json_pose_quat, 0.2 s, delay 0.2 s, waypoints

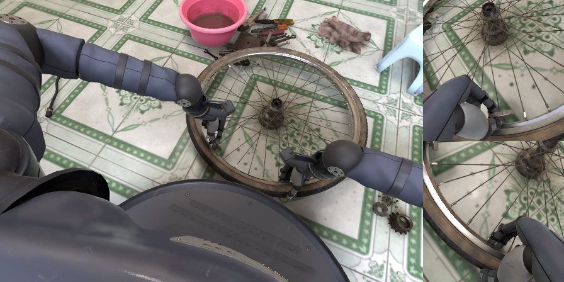R 369 -90 61, -50 -3 -87, 81 35 -47, 35, tips 15 20 124, 23 70 126, 6 69 125, -10 43 56, -22 42 51. L 417 147 82, -41 -20 -89, -91 18 38, 0, tips 15 -38 124, 17 -54 126, 7 -45 63, -10 -43 56, -22 -42 51. Camera 109 26 701, 43 19 -88, 40 -92 0
{"right": {"position": [0.369, -0.090, 0.061], "rotation": [0.204, -0.548, -0.796, 0.157], "gripper": 0.035, "thumb": [0.015, 0.020, 0.124], "index": [0.023, 0.070, 0.126], "middle": [0.006, 0.069, 0.125], "ring": [-0.010, 0.043, 0.056], "little": [-0.022, 0.042, 0.051]}, "left": {"position": [0.417, 0.147, 0.082], "rotation": [0.227, 0.635, -0.735, -0.063], "gripper": 0.000, "thumb": [0.015, -0.038, 0.124], "index": [0.017, -0.054, 0.126], "middle": [0.007, -0.045, 0.063], "ring": [-0.010, -0.043, 0.056], "little": [-0.022, -0.042, 0.051]}}

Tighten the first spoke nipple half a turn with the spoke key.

{"right": {"position": [0.369, -0.090, 0.062], "rotation": [0.203, -0.550, -0.795, 0.154], "gripper": 0.020, "thumb": [0.019, 0.055, 0.112], "index": [0.021, 0.049, 0.119], "middle": [0.005, 0.051, 0.117], "little": [-0.021, 0.041, 0.051]}, "left": {"position": [0.412, 0.138, 0.082], "rotation": [0.093, 0.670, -0.727, -0.119], "thumb": [0.021, -0.071, 0.108], "index": [0.022, -0.022, 0.107], "little": [-0.021, -0.042, 0.051]}}
